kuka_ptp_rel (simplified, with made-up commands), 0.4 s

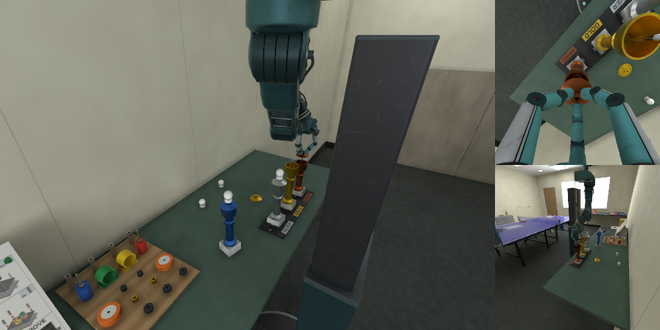R joints 72 42 64 -41 -103 -100, 168 -509 250, 0 0 -100, 96 28 0, 14, tips 0 -16 152, 12 7 152, -13 8 152. Torso joints 839. Base. Camera -135 461 697, 47 -75 -47, -85 -53 1

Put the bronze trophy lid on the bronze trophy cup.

PTP_REL {A1 0.15, A2 -0.71, A3 -2.03, A4 0.42, A5 2.19, A6 1.76}
GRIP(0.6)
SET_middle({middle_x -0.8, middle_y -0.1, middle_z 0.8})
